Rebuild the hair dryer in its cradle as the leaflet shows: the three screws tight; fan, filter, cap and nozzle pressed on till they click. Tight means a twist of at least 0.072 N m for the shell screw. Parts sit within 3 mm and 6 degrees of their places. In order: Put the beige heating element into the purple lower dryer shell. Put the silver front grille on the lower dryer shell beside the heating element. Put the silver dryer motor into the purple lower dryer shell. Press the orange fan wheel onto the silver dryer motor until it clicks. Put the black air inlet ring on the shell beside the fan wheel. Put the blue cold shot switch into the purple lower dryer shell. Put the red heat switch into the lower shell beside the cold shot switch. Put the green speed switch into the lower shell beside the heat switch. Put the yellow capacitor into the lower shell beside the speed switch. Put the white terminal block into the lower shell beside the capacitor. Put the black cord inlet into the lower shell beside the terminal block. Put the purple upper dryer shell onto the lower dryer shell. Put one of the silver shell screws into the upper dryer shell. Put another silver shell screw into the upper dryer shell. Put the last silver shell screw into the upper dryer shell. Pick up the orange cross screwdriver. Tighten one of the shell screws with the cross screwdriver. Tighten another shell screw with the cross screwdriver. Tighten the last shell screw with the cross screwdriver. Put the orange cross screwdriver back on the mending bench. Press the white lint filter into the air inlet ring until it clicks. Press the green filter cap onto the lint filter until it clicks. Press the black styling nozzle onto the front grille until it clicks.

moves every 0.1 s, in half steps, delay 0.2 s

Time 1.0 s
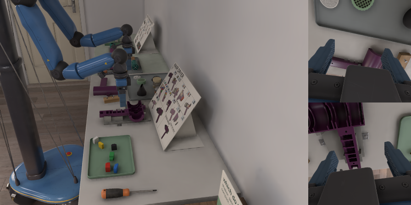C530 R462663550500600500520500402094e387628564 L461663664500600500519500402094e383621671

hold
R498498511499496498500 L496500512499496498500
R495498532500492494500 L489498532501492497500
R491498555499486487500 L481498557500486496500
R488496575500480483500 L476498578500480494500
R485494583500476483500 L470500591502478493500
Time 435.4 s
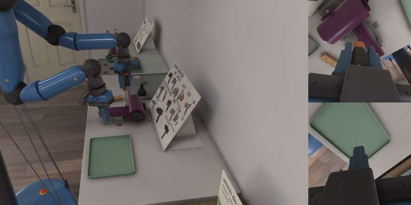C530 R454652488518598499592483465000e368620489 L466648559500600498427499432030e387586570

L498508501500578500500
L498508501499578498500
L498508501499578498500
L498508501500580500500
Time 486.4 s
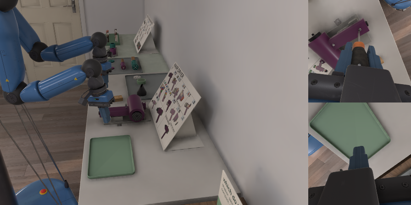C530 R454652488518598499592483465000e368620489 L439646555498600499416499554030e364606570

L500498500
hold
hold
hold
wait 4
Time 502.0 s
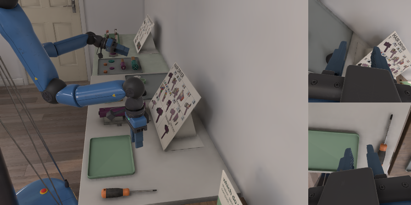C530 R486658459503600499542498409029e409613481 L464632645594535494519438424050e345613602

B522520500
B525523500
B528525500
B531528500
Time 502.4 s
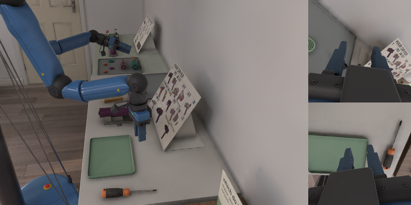C530 R490658471503600499542498409029e412613493 L468633658594535494519437424050e348613614

B533530500
B534531500
B535532501
B535532501
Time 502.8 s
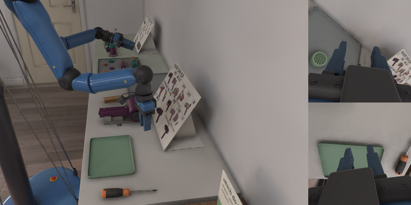C530 R495658490503600499542498409029e417613512 L473632676594535494519437424050e353613633

B534531500
B533530500
B531528500
B528526500
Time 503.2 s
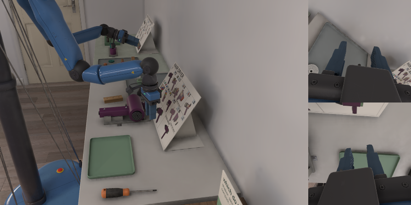C530 R500658511503600499542498409029e423613532 L478633697594535494519437424050e358613653

B525523500
B522520500
B518516500
R499500496 B514512500
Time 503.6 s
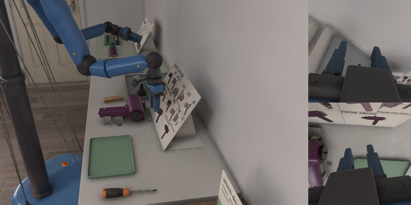C530 R504658526503600499542498409029e427613547 L482633712594535494519437424050e362613668

B509508500
B504504500
hold
hold
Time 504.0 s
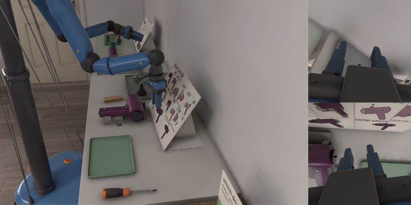C530 R506658531503600499542498409029e428613553 L483633718593535494519437424050e363613673

hold
hold
hold
hold
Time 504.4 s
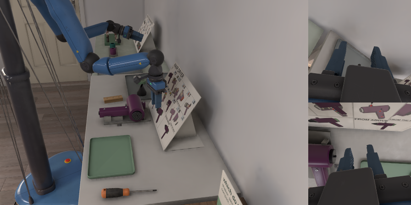C530 R505658530503600499542498409029e428613552 L483632716594535494519437424050e363613673

R500506500e500506500 L500506500e500506500
R499520498e500522500 L499520498e500522500
R499536498e500536500 L499534498e500536500
R500544500e500542500 L500544500e500542500
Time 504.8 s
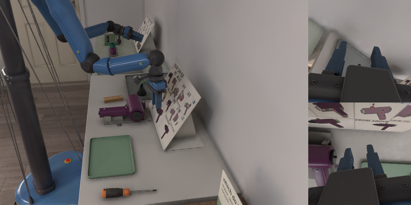C530 R505660531503600499542498409029e428615553 L483635717594535494519437424050e363615673

R500544500e500542500 L500544500e500542500
R500536500e500540500 L500538500e500542500
R500522500e500528500 L500522500e500528500
hold
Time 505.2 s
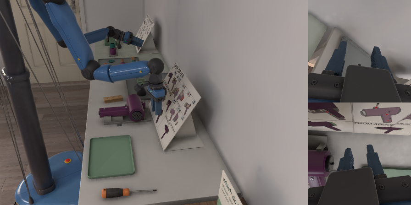C530 R505669531503600499542498409029e428625553 L483644717594535494519437424050e363625673

hold
hold
R498500501
hold
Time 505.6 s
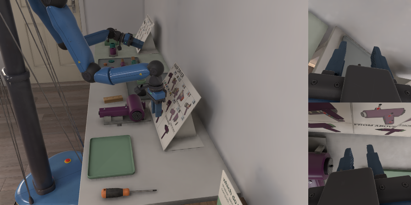C530 R505670531503600499542498409029e428626553 L483645717594535494519437424050e363626673

R499498513500498500536
R494494534501494497500
R487492561502488495500
R482490582503486492500
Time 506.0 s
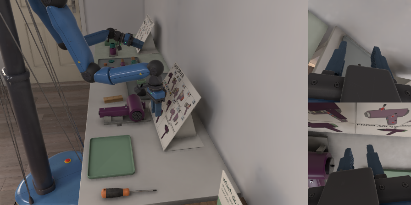C530 R505670534504600499544498410029e427626554 L483645717594535494519437424050e363626673

R481488595503484492500
R482490603504482494500
R483494605506482493500
R481498606506482493500 L500500500
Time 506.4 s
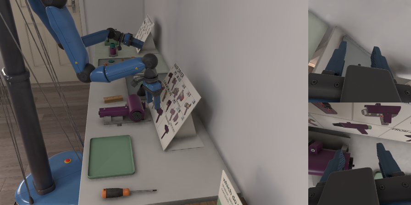C530 R501667554509600502554497416065e419629560 L483645717594535494519437424050e363626673

R481500606506482493500
R481500606508480493500
R479502607508480493500
R479504607508482493500
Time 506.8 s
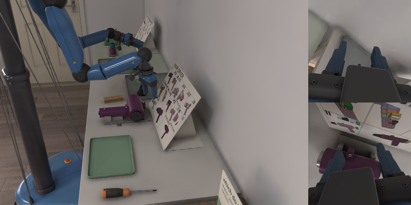C530 R496667578513599508565497424065e412631564 L483645717594535494519437424050e363626673

R479506607509484495500
R479506607509482495500
R481508606509482495500
R481510606509482495500
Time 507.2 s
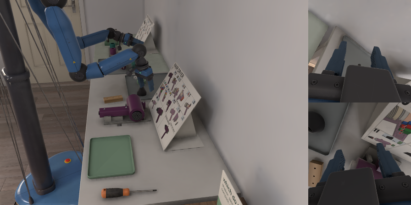C530 R491668601517597515575498434065e409632567 L483645717594535494519437424050e363626673

R479510607509482495500
R479510607509482495500
R480512609509482496500
R481512606509484496500
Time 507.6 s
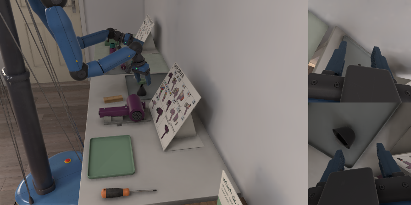C530 R487671625518596523583498445065e409631571 L483645717594535494519437424050e363626673

R481514606509484495500
R481516606509482495500
R479518607509482496500
R478518605509484496500
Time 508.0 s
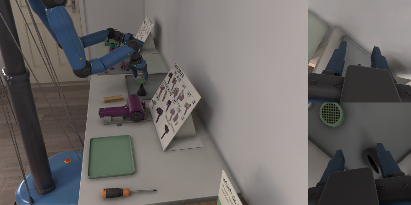C530 R482674648518593531590498456065e412630578 L483645717594535494519437424050e363626673

R480522604509484496500
R480526604510484498500
R480528600511484500500
R483530594508486499500
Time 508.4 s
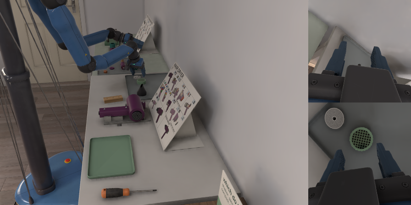C530 R477679671515591539594499467065e416626588 L483645717594535494519437424050e363626673

R485526579508488499500
R489518556506490500500
R495510532
R499502513
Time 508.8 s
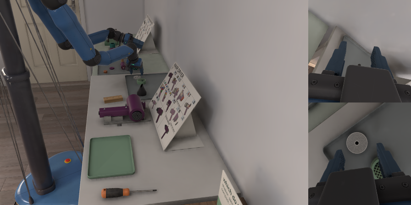C530 R473685689511589545597500476065e420621598 L483645717594535494519437424050e363626673

hold
hold
R502498499
hold
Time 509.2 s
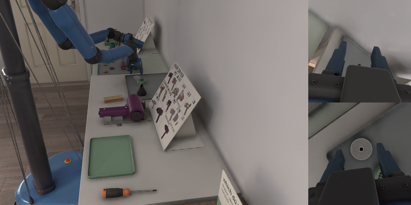C530 R472685690511589545597500477065e421621599 L483645717594535494519437424050e363626673

hold
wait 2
R504518505
R504536511
R503534514
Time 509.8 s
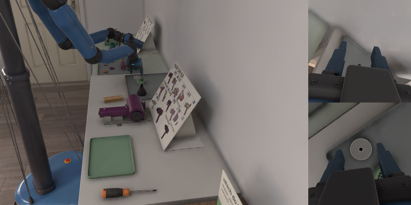C530 R473687691511588545597500477065e421620600 L483645717594535494519437424050e363626673

R502524512
R503512507502500499500
hold
hold
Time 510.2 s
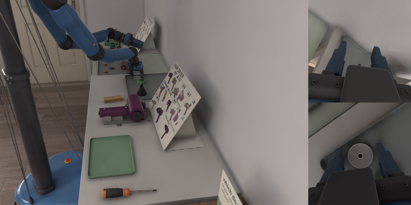C530 R474693693511588546597500477065e424617604 L483645717594535494519437424050e363626673

hold
R499500498
hold
R498500501
